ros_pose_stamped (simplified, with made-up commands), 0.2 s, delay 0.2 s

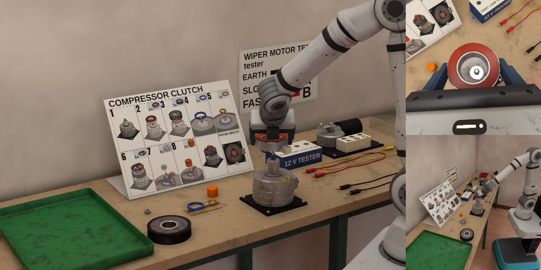R 501 -99 184, 36 -55 -76, -84 -55 0, 88. Base. Camera -374 1388 781, 57 -76 -32, -81 -59 -3
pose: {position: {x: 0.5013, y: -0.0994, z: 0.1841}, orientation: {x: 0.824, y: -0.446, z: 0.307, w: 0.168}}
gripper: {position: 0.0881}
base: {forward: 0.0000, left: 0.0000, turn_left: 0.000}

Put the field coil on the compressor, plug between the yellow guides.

pose: {position: {x: 0.4965, y: -0.1021, z: 0.1426}, orientation: {x: 0.824, y: -0.446, z: 0.307, w: 0.168}}
gripper: {position: 0.0781}
base: {forward: 0.0003, left: 0.0000, turn_left: -0.001}
